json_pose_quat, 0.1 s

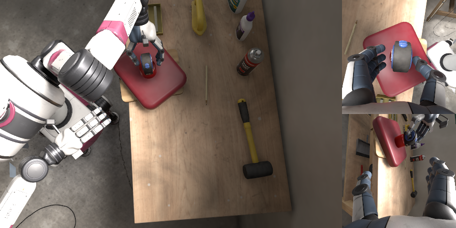R 395 162 176, 6 91 -41, 31 37 88, 126, tips 0 -75 145, 23 74 147, 0 74 147, -23 74 147. L 371 446 149, 45 -36 -82, -63 -78 0, 61, tips 0 40 145, 23 -38 147, 0 -38 147, -23 -39 147. Camera 654 243 1009, -10 12 -99, 76 65 0
{"right": {"position": [0.395, 0.162, 0.176], "rotation": [0.060, -0.147, -0.826, -0.541], "gripper": 0.126, "thumb": [0.000, -0.075, 0.145], "index": [0.023, 0.074, 0.147], "middle": [0.000, 0.074, 0.147], "ring": [-0.023, 0.074, 0.147]}, "left": {"position": [0.371, 0.446, 0.149], "rotation": [0.101, 0.900, -0.317, 0.283], "gripper": 0.061, "thumb": [0.000, 0.040, 0.145], "index": [0.023, -0.038, 0.147], "middle": [0.000, -0.038, 0.147], "ring": [-0.023, -0.039, 0.147]}}

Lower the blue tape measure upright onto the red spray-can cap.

{"right": {"position": [0.395, 0.161, 0.176], "rotation": [0.059, -0.148, -0.826, -0.541], "thumb": [0.000, -0.075, 0.146]}, "left": {"position": [0.371, 0.446, 0.153], "gripper": 0.062, "thumb": [0.000, 0.041, 0.145], "index": [0.023, -0.039, 0.147], "middle": [0.000, -0.039, 0.147], "ring": [-0.023, -0.038, 0.146]}}
